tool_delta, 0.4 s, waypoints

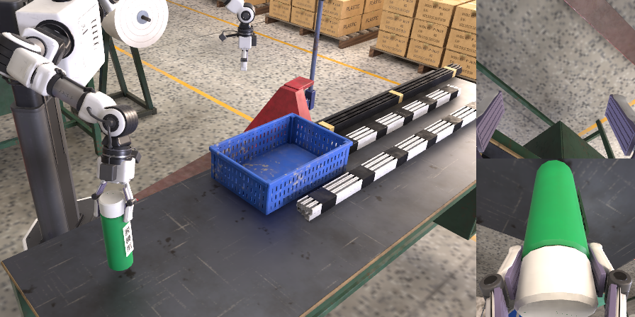R -269 712 889, -8 94 -33, 97 0 -24, 61. L 47 738 1918, 0 100 0, 6 0 100, 96. Camera 1739, 2 53 85, 100 -3 0

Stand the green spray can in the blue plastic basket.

R500515408495499487490 L500501500500500500500
